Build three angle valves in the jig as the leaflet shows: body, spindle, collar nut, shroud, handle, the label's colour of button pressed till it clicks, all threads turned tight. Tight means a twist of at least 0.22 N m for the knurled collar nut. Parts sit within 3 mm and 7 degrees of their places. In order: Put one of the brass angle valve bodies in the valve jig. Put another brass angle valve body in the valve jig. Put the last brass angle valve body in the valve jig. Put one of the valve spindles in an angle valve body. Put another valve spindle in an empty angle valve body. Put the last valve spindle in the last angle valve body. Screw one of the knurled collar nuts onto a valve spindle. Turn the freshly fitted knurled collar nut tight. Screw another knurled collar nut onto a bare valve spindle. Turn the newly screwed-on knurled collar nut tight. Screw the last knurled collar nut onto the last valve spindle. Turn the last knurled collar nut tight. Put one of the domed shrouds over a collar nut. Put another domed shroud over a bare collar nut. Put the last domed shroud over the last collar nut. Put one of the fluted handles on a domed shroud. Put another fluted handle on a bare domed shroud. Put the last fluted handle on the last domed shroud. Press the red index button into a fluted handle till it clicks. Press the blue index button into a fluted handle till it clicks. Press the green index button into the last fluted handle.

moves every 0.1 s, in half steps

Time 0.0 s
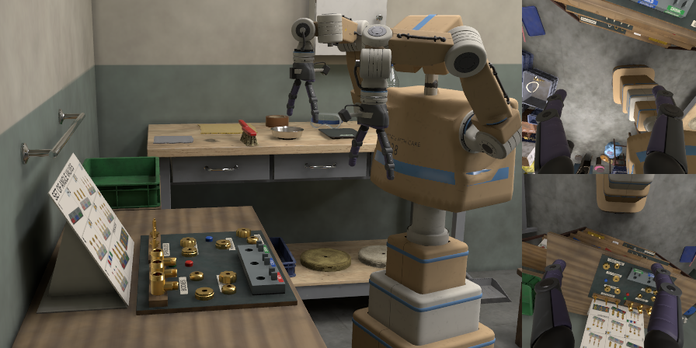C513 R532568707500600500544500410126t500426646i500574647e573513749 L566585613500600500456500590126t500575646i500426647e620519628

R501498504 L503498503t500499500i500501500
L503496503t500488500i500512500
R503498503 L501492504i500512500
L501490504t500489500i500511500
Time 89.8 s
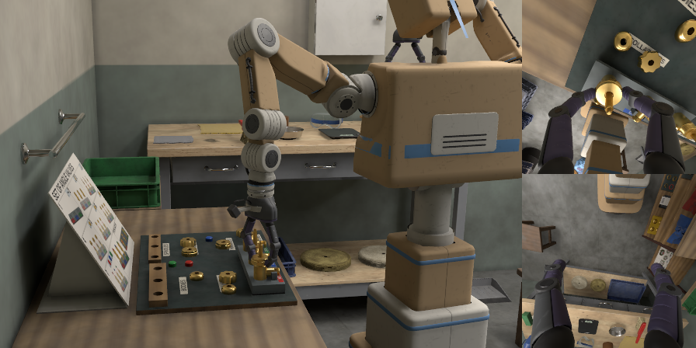C513 R619543778500600500405500470126t500426646i500574647e656488731 L503635596500600500443500582036t500527646i500474647e499515624

L503496499502610501500e501502498
L503496499499610502500e500500500
L503498499499606502500t500492498i500511497e500500500
L503498499500586500500t500497499i500504499
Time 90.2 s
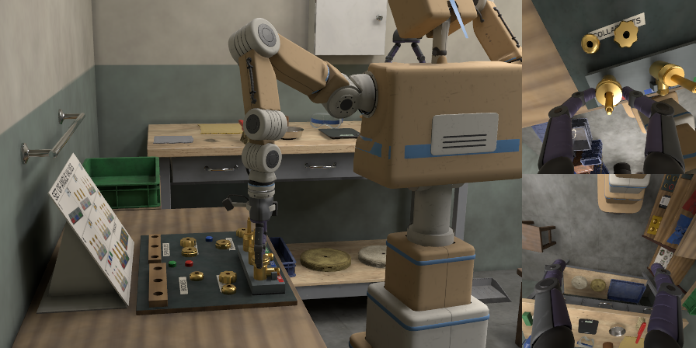C513 R619543779500600500405500470126t500426646i500574647e656488731 L503635596500600500517500599037t500527646i500474647e500515623

L503496499500562500500t500501500i500499500e500500500
L503496499500536500500t500503500i500497500
Lt500504500i500496500
hold
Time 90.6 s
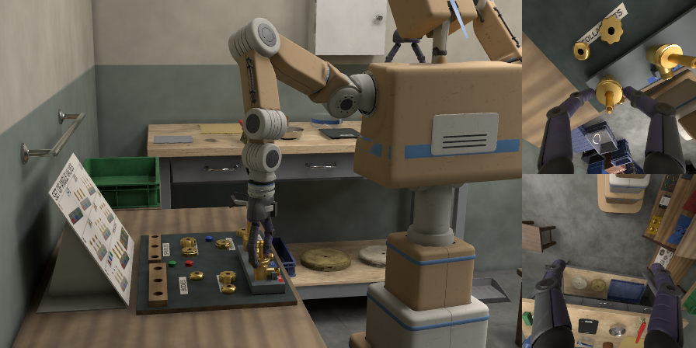C513 R619543778500600500405500470126t500426646i500574647e656488731 L503634596500600500538500593044t500531646i500470647e500515624

hold
L503498499500478500500
L503498499500452500500
L503498499500422500500
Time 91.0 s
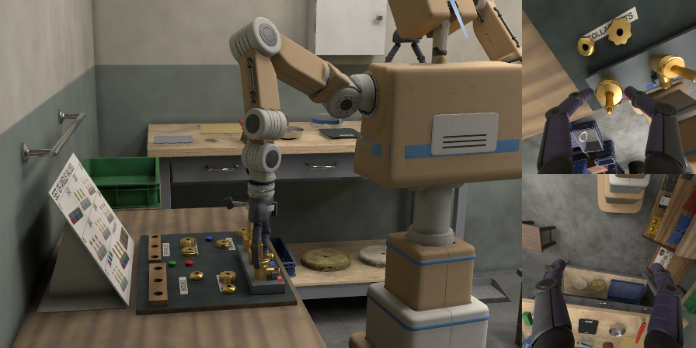C513 R619543778500600500405500470126t500426646i500574647e656488731 L503635596500600500515500599046t500532646i500469647e500515623

L503498499500400500500
L502498501500392500500
L502496501500388500500
L503496499500390500500
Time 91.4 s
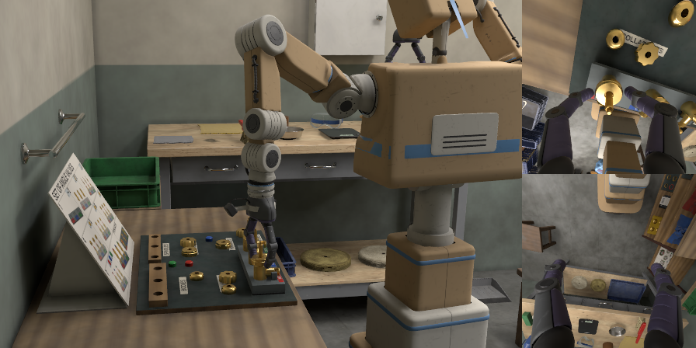C513 R619543778500600500405500470126t500426646i500574647e656488731 L503634596500600500441500580046t500532646i500469647e503513620

L503498499500388500500
L503498499500390500500e523492480
L503498499500390500500
L503496499500390500500
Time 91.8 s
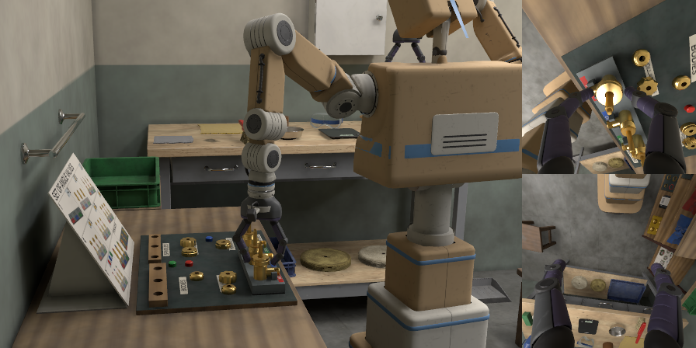C513 R619543778500600500405500470126t500426646i500574647e656488731 L503635596500600500401500513046t500532646i500469647e508511616

L503496499500390500500
L502498501500390500500
L503498499500390500500
L503498499500390500500
